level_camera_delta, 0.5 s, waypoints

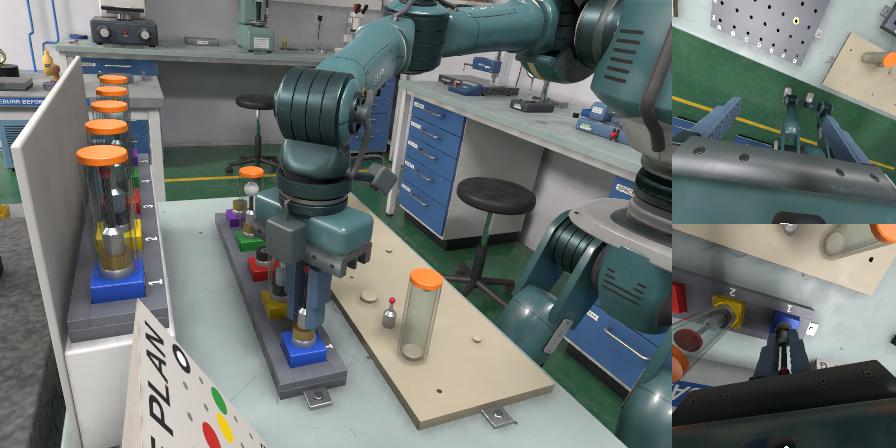R -7 288 402, 0 100 0, 78 0 -63, 15. L 337 54 262, 0 100 0, -51 0 86, 110. Base. Camera 1213, 4 42 91, 100 -8 0

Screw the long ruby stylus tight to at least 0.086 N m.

R500502500501628499495 L500500500
